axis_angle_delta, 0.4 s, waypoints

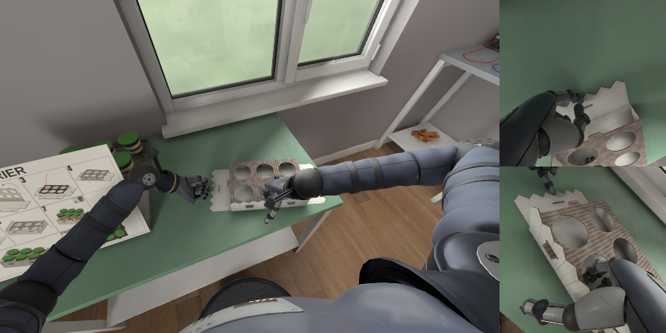R 381 -172 767, -19 -1 -98, 94 28 -19, 74, tips 78 9 109, 21 94 124, 6 102 125, -13 90 120, -39 126 81. L 497 19 811, 14 -97 -21, 2 -21 98, 0, tips 33 -78 95, 29 -112 120, 6 -40 64, -10 -38 59, -22 -37 55. Head -14 53. Camera 119 -16 1365, 59 -15 -79, -24 -97 0

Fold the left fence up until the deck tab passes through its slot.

right position: -0.6 -0.2 -1.3; rotation: 0.05 1.00 0.02 4.4; gripper: 7.6; thumb: 0.1 0.0 -0.1; index: 0.0 0.0 0.0; middle: 0.0 0.3 0.1; ring: -0.1 0.1 0.0; little: 0.4 -0.9 1.0
left position: 0.1 -0.4 0.7; rotation: -0.97 0.13 -0.20 3.6; thumb: 0.0 0.0 0.1; index: -0.1 0.3 0.1; middle: 0.0 0.0 0.0; ring: 0.0 0.0 0.0; little: 0.0 0.0 0.0
